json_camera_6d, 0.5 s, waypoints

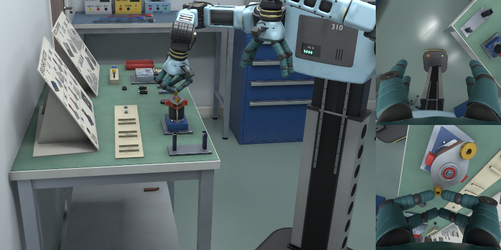R -55 -115 1639, -17 80 57, -81 22 -54, 9, tips 18 -13 109, 19 12 109, -19 7 109, -19 -7 109. L 222 -163 1356, -1 92 40, -80 -25 55, 112, tips 19 66 131, 19 -66 131, -19 -66 131, -19 66 131. Base. Camera 657, 2 -92 -40
{"right": {"position": [-0.055, -0.115, 1.639], "rotation": [0.562, 0.555, -0.614, -0.810, 0.219, -0.543], "gripper": 0.009, "thumb": [0.018, -0.013, 0.109], "index": [0.019, 0.012, 0.109], "middle": [-0.019, 0.007, 0.109], "ring": [-0.019, -0.007, 0.109]}, "left": {"position": [0.222, -0.163, 1.356], "rotation": [-0.603, 0.309, -0.736, -0.798, -0.249, 0.549], "gripper": 0.112, "thumb": [0.019, 0.066, 0.131], "index": [0.019, -0.066, 0.131], "middle": [-0.019, -0.066, 0.131], "ring": [-0.019, 0.066, 0.131]}, "base": [0.000, 0.000, 0.000]}

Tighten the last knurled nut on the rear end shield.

{"right": {"position": [-0.049, -0.112, 1.645], "rotation": [0.331, 0.602, -0.726, -0.938, 0.128, -0.322], "gripper": 0.000, "thumb": [0.018, -0.010, 0.108], "index": [0.019, 0.007, 0.106], "middle": [-0.019, 0.004, 0.106], "ring": [-0.019, -0.004, 0.106]}, "left": {"position": [0.222, -0.163, 1.356], "rotation": [-0.603, 0.309, -0.736, -0.798, -0.250, 0.549], "gripper": 0.112, "thumb": [0.019, 0.066, 0.131], "index": [0.019, -0.066, 0.131], "middle": [-0.019, -0.066, 0.131], "ring": [-0.019, 0.066, 0.131]}, "base": [0.000, 0.000, 0.000]}
